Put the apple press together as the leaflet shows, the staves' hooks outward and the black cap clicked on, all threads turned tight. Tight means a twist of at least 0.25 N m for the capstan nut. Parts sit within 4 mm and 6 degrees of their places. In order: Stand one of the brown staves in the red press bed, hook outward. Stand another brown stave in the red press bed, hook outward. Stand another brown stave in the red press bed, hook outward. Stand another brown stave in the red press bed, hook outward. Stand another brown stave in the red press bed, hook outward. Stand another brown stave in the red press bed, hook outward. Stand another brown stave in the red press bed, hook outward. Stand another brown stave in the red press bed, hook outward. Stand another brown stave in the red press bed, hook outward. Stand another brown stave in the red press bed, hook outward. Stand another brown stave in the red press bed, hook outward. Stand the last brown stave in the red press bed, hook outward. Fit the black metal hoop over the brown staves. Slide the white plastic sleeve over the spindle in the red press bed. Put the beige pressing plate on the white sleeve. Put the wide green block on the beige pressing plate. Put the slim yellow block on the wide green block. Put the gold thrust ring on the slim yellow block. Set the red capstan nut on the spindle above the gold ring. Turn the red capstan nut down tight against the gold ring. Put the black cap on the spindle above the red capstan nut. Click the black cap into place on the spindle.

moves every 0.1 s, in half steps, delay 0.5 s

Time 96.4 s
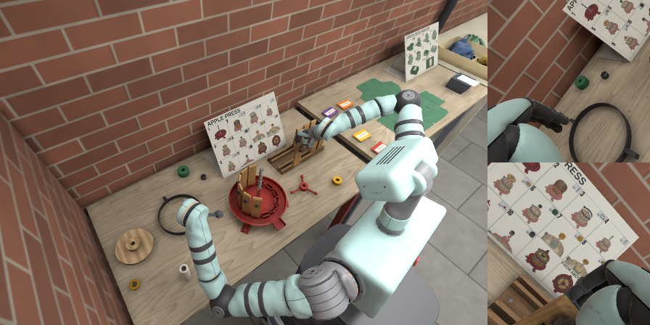C550 R564719457500600501448499585007t513530604i517549605m504549605e645646448 L460712366500600500543500410081t513510603i518411604m503410605e490722301

R444492395500508500500
R445494394500508500500t500509497i500493498
R447498395500508500500
R453500400499510501500
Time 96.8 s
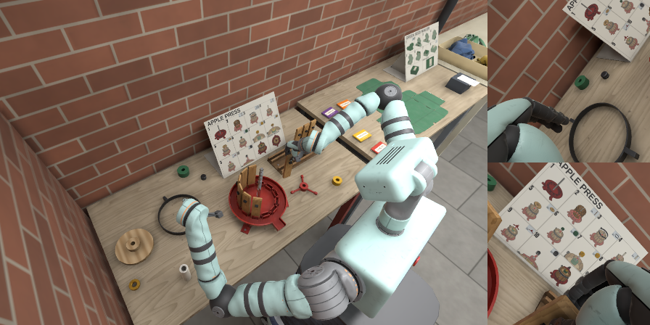C550 R550715435500600501451499587007t513530604i517549605m504549605e622639444 L460712366500600500543500410081t513510603i518411604m503410605e490722301

R459502409499510501500
R467506424500508500500
R474510442500506500500
R486518468499504501500
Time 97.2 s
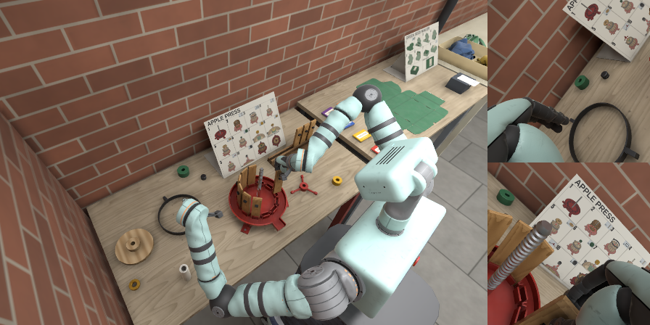C550 R537714412500600501457499590007t513530604i517549605m504549605e598633430 L459712366500600500543500410081t513510603i518411604m503410605e490722301

R498526490
R503520500
hold
hold
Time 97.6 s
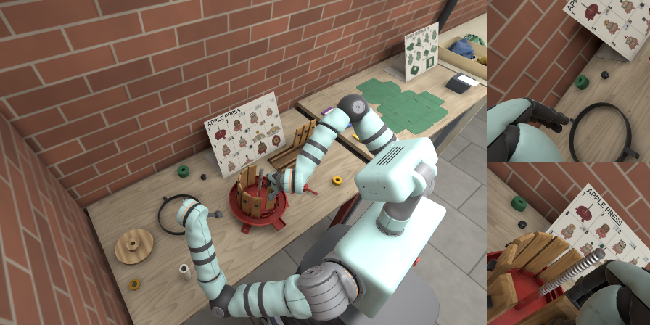C550 R529715395501600501463499593007t513530604i517549605m504549605e584631414 L459712366500600500543500410081t513510603i518411604m503410605e490722301

hold
hold
hold
R506500503
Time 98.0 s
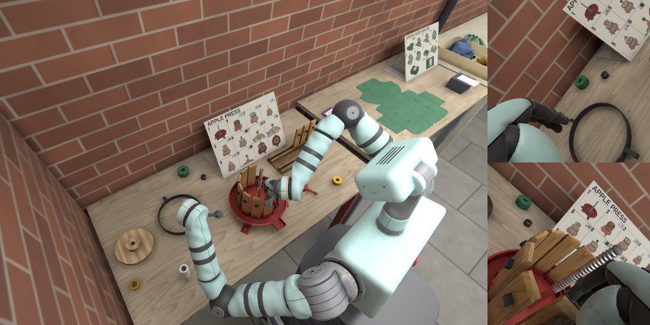C550 R528719394500600501464499593007t513530604i517549605m504549605e582634413 L459712366500600500543500410081t513510603i518411604m503410605e490722301

hold
hold
hold
R503502500501496501500
R503506500505490507500
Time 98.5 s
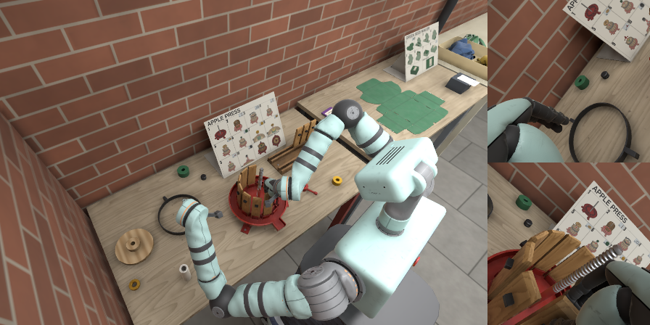C550 R529719394500600501464499593007t513530604i517549605m504549605e582633413 L459712366500600500543500410081t513510603i518411604m503410605e490722301

R503510500505488507500
R503512500
R503512500
R503512500
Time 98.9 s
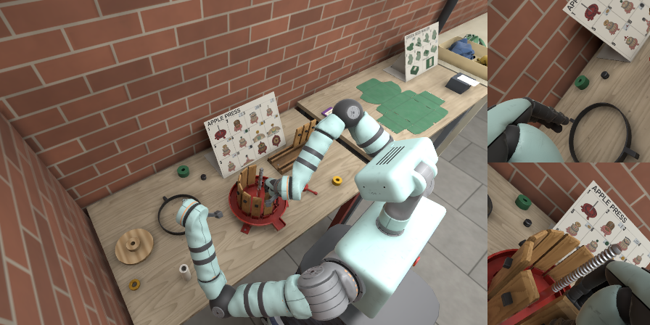C550 R529719394500600501463499593007t513530604i517549605m504549605e582633414 L459712366500600500543500410081t513510603i518411604m503410605e490722301

R503512500
R501512499
R501512499
R503510500
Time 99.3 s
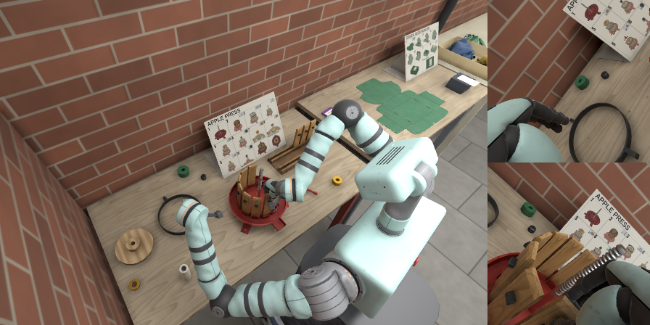C550 R529721394497600503458496591007t513530604i517549605m504549605e582635414 L459712366500600500543500410081t513510603i518411604m503410605e490722301

R503510500
R503512500
R503512500
R503512500
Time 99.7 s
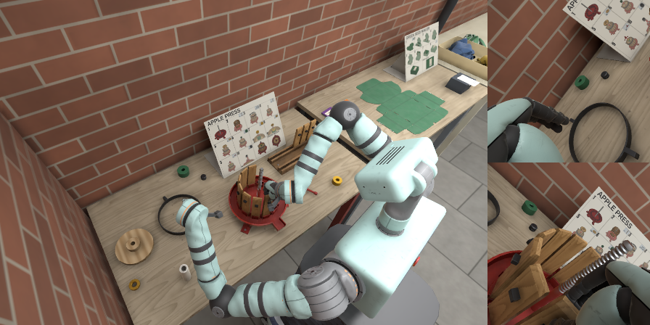C550 R529723394497600503458496591007t513530604i517549605m504549605e581636414 L459712366500600500543500410081t513510603i518411604m503410605e490722301

R503510500
hold
hold
Rt500507498i500495498m500497499
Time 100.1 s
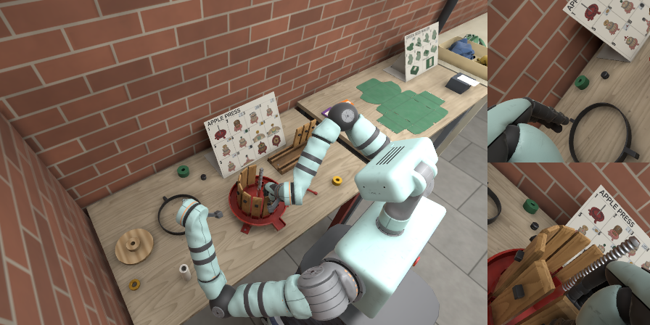C550 R529726394497600503458496591007t513530604i517549605m504549605e580638414 L459712366500600500543500410081t513510603i518411604m503410605e490722301

Rt500502499i500498499m500499499
Rt500499500i500501500m500501500
Rt500499500i500502500m500502500
Rt500499500i500502500m500502500
Rt500498500i500502500m500503500
Rt500494500i500505500m500506500
Rt500494500i500506500m500507500
Rt500495500i500505500
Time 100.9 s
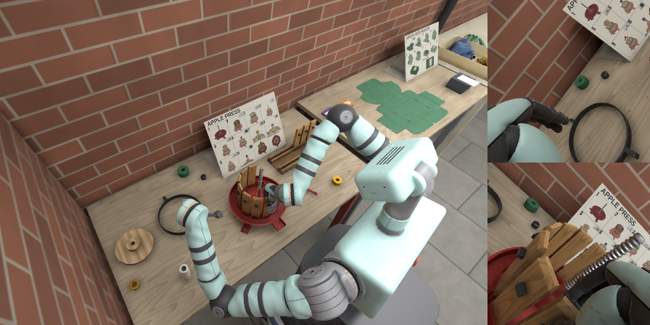C550 R529727394497600503458496591010t513528604i517551605m503550605e579638414 L459712366500600500543500410081t513510603i518411604m503410605e490722301

hold
hold
Ri500501500
R503496500
R503474500
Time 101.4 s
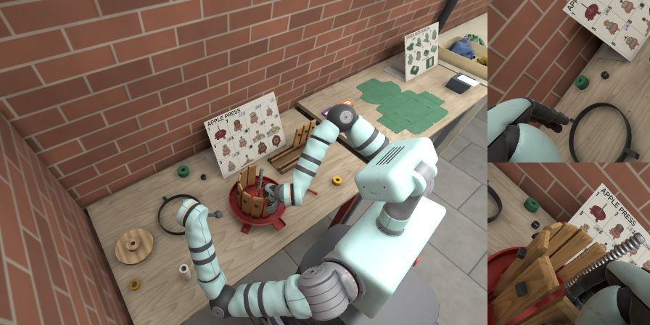C550 R529727394497600503458496591021t513523604i518556605m503557605e579638414 L459712366500600500543500410081t513510603i518411604m503410605e490722301

R506454503
R513458515
R521478533
R536500562500498500500
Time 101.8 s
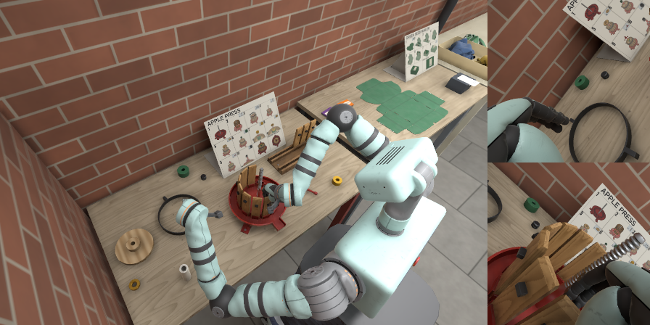C550 R529727394497600503458496591025t513521604i518558605m503558605e580638414 L459712366500600500543500410081t513510603i518411604m503410605e490722301

R551518587500496500500e562516581
R560522600499494499500
R562518605499494499500
R562514605500496500500
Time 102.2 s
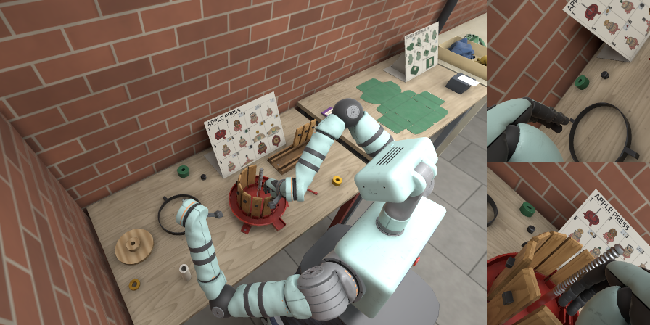C550 R530719396497600503458496591025t513521604i518558605m503558605e585632417 L459712366500600500543500410081t513510603i518411604m503410605e490722301

R560510606501496499500
R558508606501494499500
R555508609501494499500
R551506611499496499500
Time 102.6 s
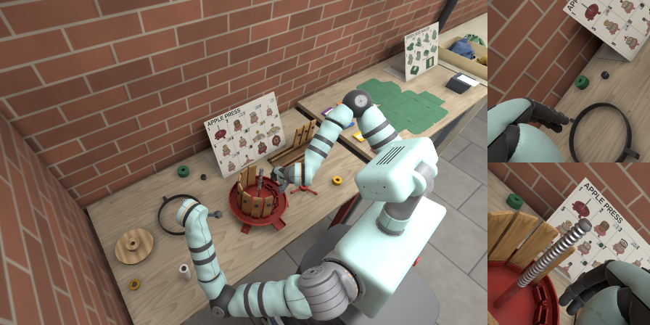C550 R541721416497600502455497589025t513521604i518558605m503558605e602637435 L459712366500600500543500410081t513510603i518411604m503410605e490722301

R548504611499496499500
R544502613501494499500
R542502614501494499500e564514501
R540502614501494499500e544512499
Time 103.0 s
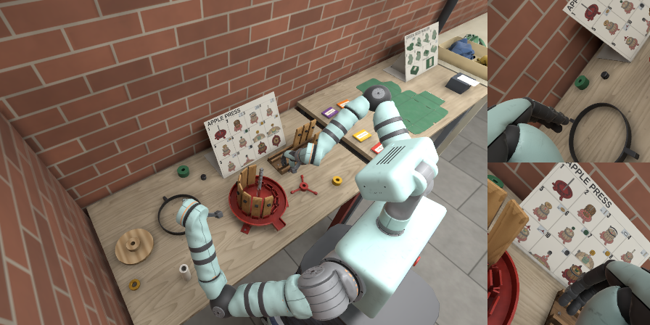C550 R553723439498600501451497587025t513521604i518558605m503558605e627643447 L460712366500600500543500410081t513510603i518411604m503410605e490722301

R535502616501494499500e530512500
R535500616500494500500e518510501
R535502613500494500500
R530502600501494499500
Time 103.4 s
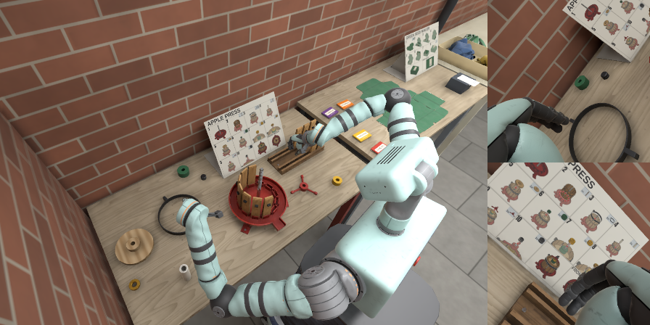C550 R563724464499600500447499585025t513521604i518558605m503558605e644647449 L460712366500600500543500410081t513510603i518411604m503410605e490722301

R524504584
R515508554503498500500
R508514526
R503510508501498499500
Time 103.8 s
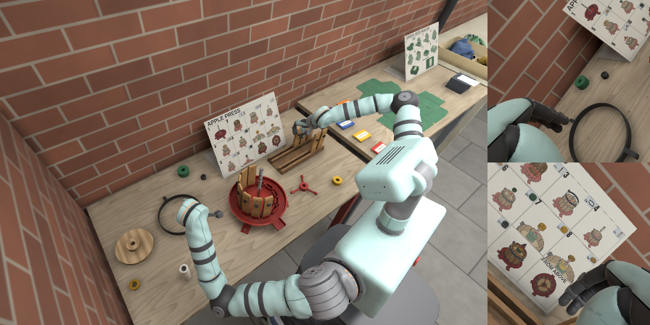C550 R571724490499600499444500583025t513521604i518558605m503558605e649650449 L460712366500600500543500410081t513510603i518411604m503410605e490722301

hold
hold
hold
hold
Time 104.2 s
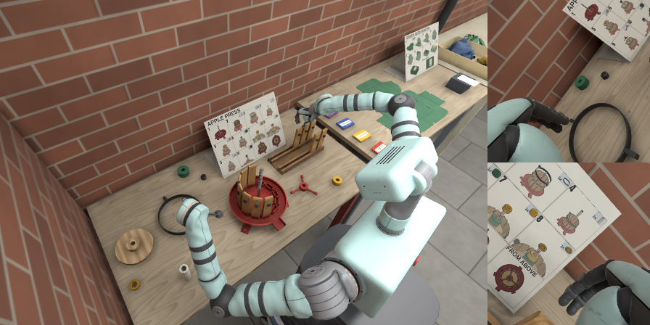C550 R576725506500600500442500581025t513521604i518558605m503558605e647654450 L460712366500600500543500410081t513510603i518411604m503410605e490722301

R500502497
R498502496
R500500494
hold
hold
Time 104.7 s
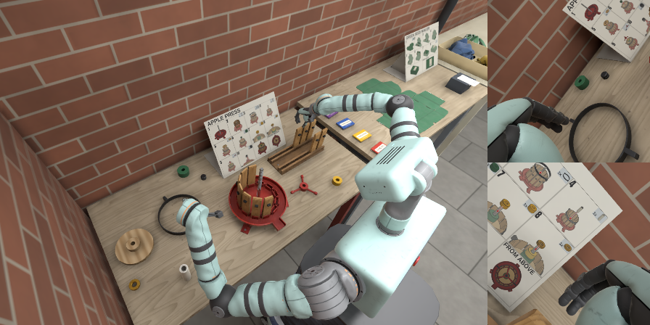C550 R576726507500600500441500581025t513521604i518558605m503558605e647654451 L460712366500600500543500410081t513510603i518411604m503410605e490722301

hold
R501522499499500501500
R501544499t500502500i500498500m500498500
R501552499t500503500m500499500
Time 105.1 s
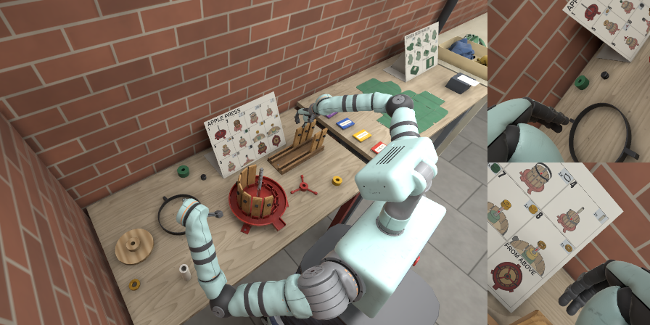C550 R576726506500600500441500581025t513521604i518558605m503558605e647654451 L460712366500600500543500410081t513510603i518411604m503410605e490722301

R501546499t500502500i500499500m500498500
R500528497t500504500i500496500m500495500
Ri500496500
Rt500504500i500496500m500495500
Rt500504500i500496500m500495500
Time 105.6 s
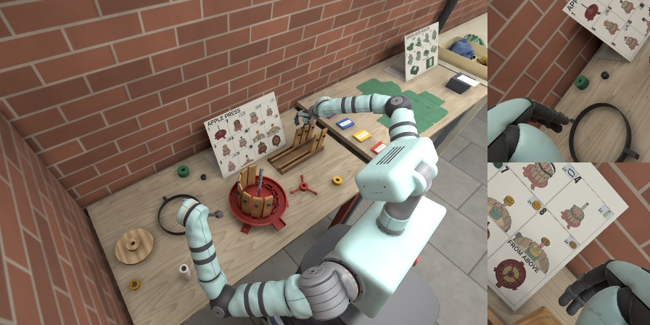C550 R576732506500600499441500581023t513522604i518557605m503557605e645657452 L460712366500600500543500410081t513510603i518411604m503410605e490722301

Ri500496500m500495500
Rt500504500i500495500m500495500
Rt500499500i500495500m500499500
Rt500501500i500498500m500499500
